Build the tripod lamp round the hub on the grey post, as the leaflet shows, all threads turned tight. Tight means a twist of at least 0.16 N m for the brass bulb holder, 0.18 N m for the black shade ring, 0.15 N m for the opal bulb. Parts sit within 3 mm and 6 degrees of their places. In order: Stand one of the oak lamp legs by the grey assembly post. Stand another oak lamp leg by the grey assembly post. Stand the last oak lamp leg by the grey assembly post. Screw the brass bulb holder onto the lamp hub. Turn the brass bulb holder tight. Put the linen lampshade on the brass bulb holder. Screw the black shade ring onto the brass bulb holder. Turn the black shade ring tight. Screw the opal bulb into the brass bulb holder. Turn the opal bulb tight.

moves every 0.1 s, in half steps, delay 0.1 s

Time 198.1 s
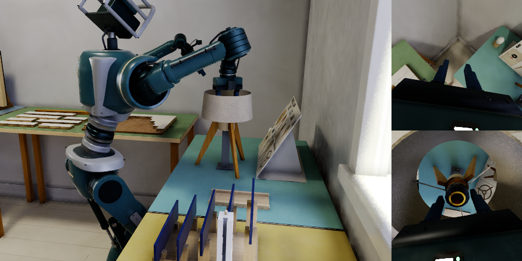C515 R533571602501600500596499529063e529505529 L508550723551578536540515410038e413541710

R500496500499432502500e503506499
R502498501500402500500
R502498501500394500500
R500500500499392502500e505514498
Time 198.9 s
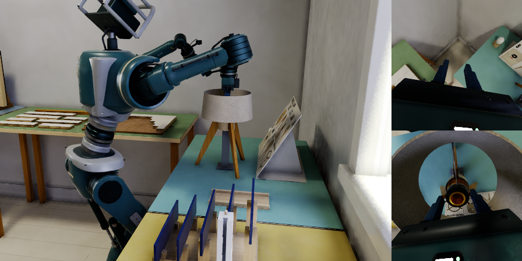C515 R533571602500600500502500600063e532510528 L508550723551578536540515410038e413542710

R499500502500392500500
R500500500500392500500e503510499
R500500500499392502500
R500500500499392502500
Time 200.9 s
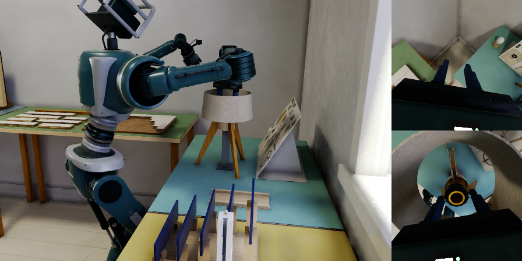C515 R533571602500600500587500451063e535523528 L508550723551578536540515410038e413541710

R500500500500460500500
hold
hold
hold
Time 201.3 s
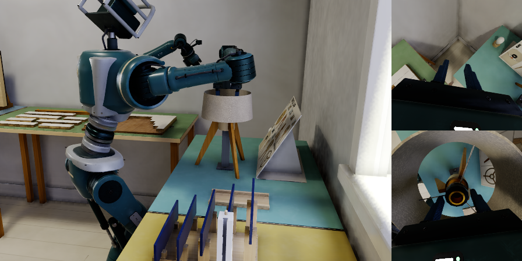C515 R533571602500600500597500477063e535522528 L508550723551578536540515410038e413541710

R500500500500500500480
hold
hold
hold
hold
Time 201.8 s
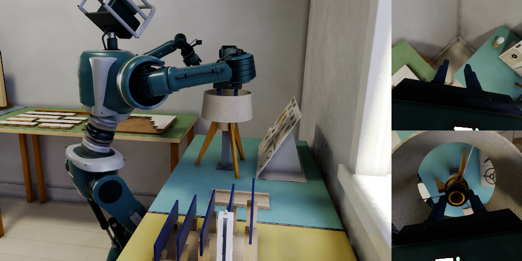C515 R533571602500600500597500477052e535522528 L508550723551578536540515410038e413541710

hold
R499500502500524500500
R500500500500568500500e499492504
R500500500500598500500
R500500500500608500500
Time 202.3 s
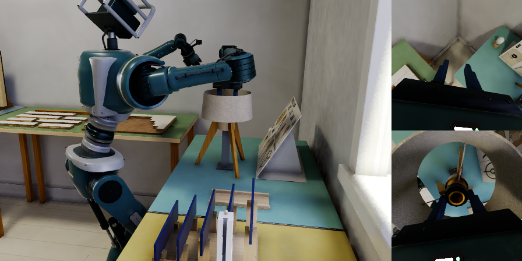C515 R533571602500600500589500454052e535522528 L508550723551578536540515410038e413541710

R500500500500608500500e497488501
R500500500500608500500
R500500500500608500500
R500500500498608499500e497488501
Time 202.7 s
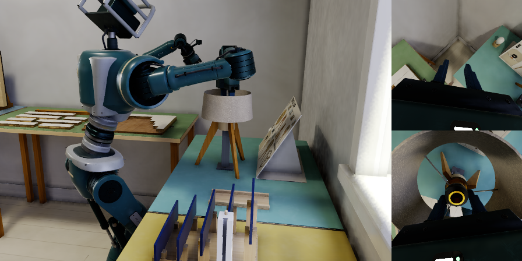C515 R533571602500600500517500402052e535520528 L508550723551578536540515410038e413541710

R501500498498608499500
R501502498500608500500
R501502498500608500500e496488499
R501502498498608499500
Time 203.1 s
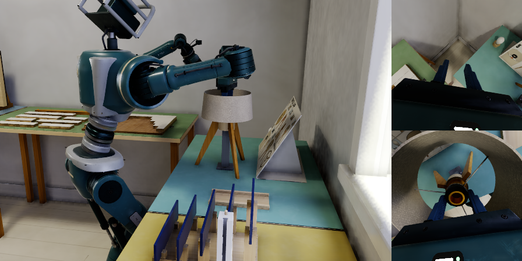C515 R533571603500600501440501420052e534517528 L508550723551578536540515410038e413542710

R501502498498608499500
R499502497500608500500e496488499
R500502496500608500500
R499502497497608501500
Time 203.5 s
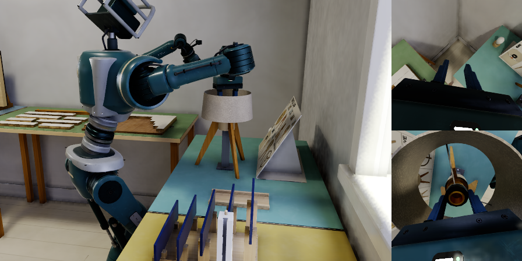C515 R533571603500600501401500490052e533515528 L508550723551578536540515410038e413542710

R499502497497608501500e497486503
R499502497498608499500
R499502497500608500500
R499502497500608500500e496486500
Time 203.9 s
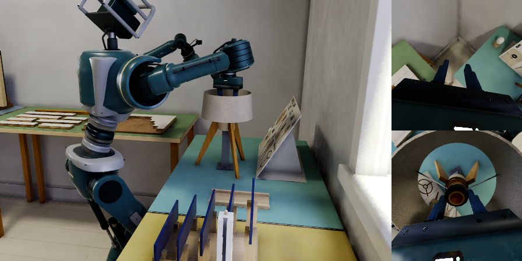C515 R533571603500600501419500558052e533513528 L508550723551578536540515410038e413541710

R499502497497608501500
R499502497497608501500
R497502497500608500500e493484502
R497502497500608500500
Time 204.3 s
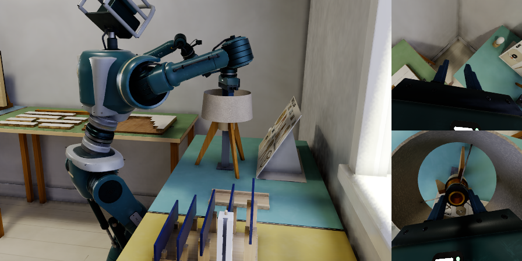C515 R533571603500600500487500599052e532511528 L508550723551578536540515410038e413541710

R499502497498608499500
R499502497497608501500e494482504
R499502497500608500500
R499502497498608499500
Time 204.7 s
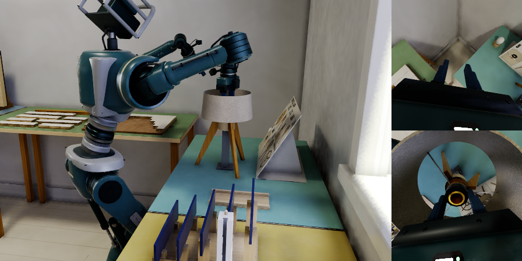C515 R533571603500600501564499577052e530507528 L508550723551578536540515410038e413541710

R499502497498582499500
R499502497498540499500e495488502
hold
hold
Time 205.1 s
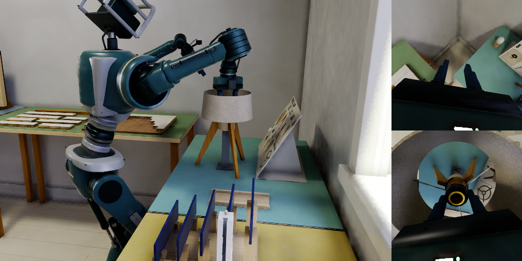C515 R533571602500600501596499528052e529504529 L508550723551578536540515410038e413542710

R501502498497498501511
hold
hold
hold
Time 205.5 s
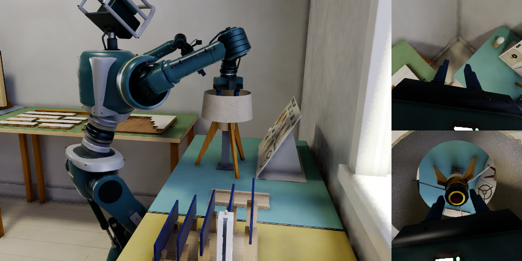C515 R533571602500600500596500528063e529504529 L508550723551578536540515410038e413541710

R499500502500492500500
R499500502500454500500
R500500500500414500500
R500500500500396500500e506514496
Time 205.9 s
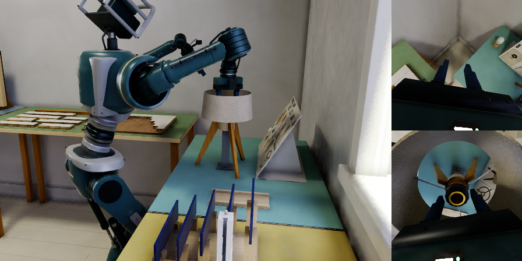C515 R533571602500600500591500543063e530505529 L508550723551578536540515410038e413541710

R500500500500392500500
R500498500500392500500
R500500500499392502500e504512500
R500500500499392502500
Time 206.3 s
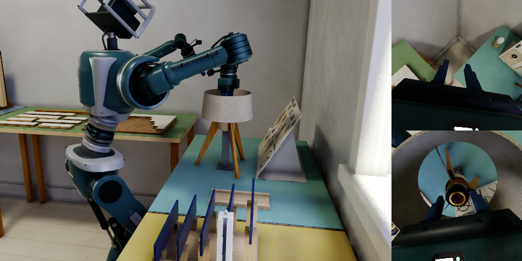C515 R533571602500600500532500595063e531509528 L508550723551578536540515410038e413541710

R500500500500392500500
R500500500500392500500e504512500
R500500500500392500500
R499500502500392500500
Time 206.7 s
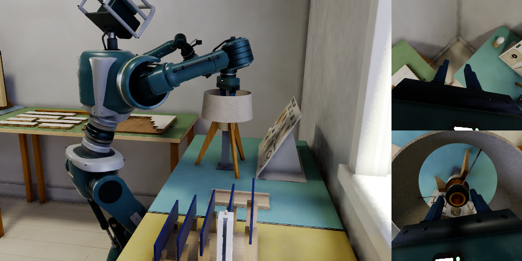C515 R533571602500600500452500588063e532512528 L508550723551578536540515410038e413541710

R499500502499392502500e503508503
R500500500499392502500
R500500500500392500500
R500502500500392500500e503510499
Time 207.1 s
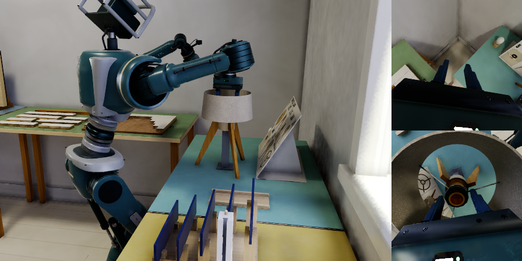C515 R533571602499600500401499515063e533515528 L508550723551578536540515410038e413541710

R500500500500392500500
R500498500500392500500
R500500500500394500500e503508499
R500500500500394500500
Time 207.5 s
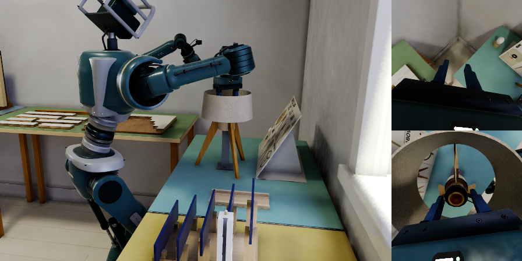C515 R533571602500600500422500437063e534517528 L508550723551578536540515410038e413542710

R500500500500392500500
R500502500500392500500e502508501
R500500500500392500500
R500500500500392500500
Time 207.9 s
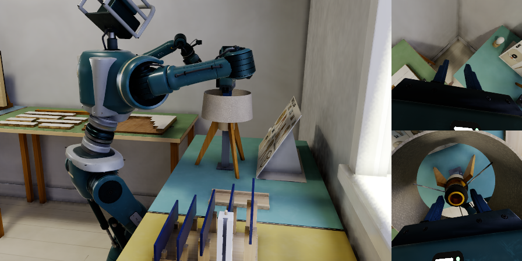C515 R533571602500600500482500402063e534519528 L508550723551578536540515410038e413542710

R500500500500392500500e502506501
R500500500500392500500
R499500502500392500500
R500500500500392500500e501508503
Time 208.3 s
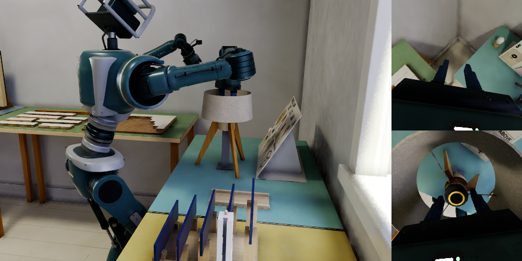C515 R533571602500600500568500427063e535522528 L508550723551578536540515410038e413541710

R500500500500400500500
R500500500500438500500
R500500500500478500500
hold
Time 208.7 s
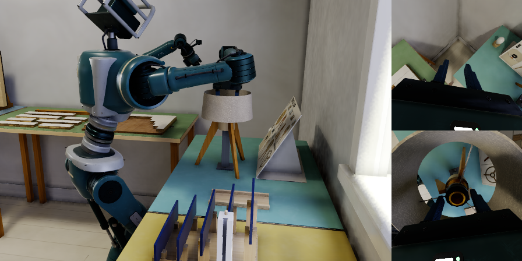C515 R533571602500600500597500477063e535523528 L508550723551578536540515410038e413542710

hold
R500500500500500500480
hold
hold
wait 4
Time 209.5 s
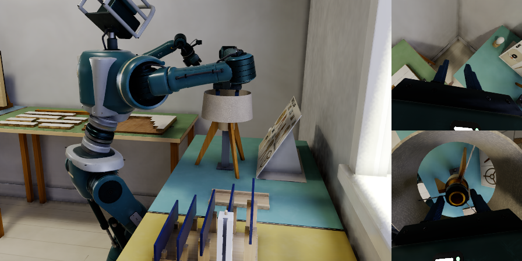C515 R533571602500600500597500477058e535523528 L508550723551578536540515410038e413542710

hold
R500500500500508500500
R500500500500546500500
R500500500500586500500e498490499
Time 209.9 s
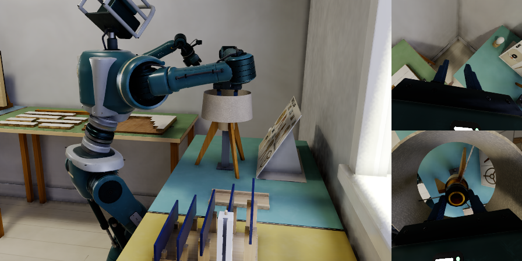C515 R533571602500600500597500475052e535523528 L508550723551578536540515410038e413542710

R500500500500604500500
R500500500500608500500e497488501
R500500500500608500500
R500500500500608500500
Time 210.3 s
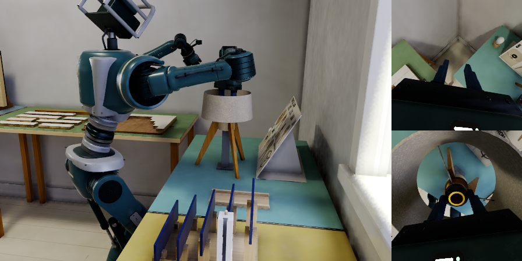C515 R533571602500600500547500412052e535520528 L508550723551578536540515410038e413541710

R500500500500608500500e497488501
R501500498498608499500
R501500498498608499500
R501500498500608500500e496488499
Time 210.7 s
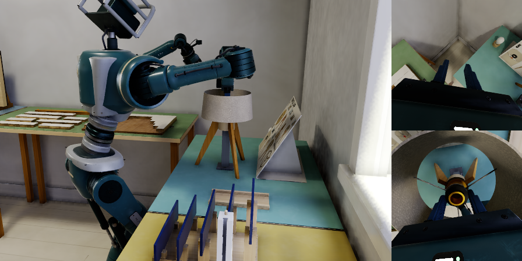C515 R533571603500600500467500406052e534519528 L508550723551578536540515410038e413541710

R499500497498608499500
R499502497498608499500
R499502497498608499500e497488501
R499502497497608501500
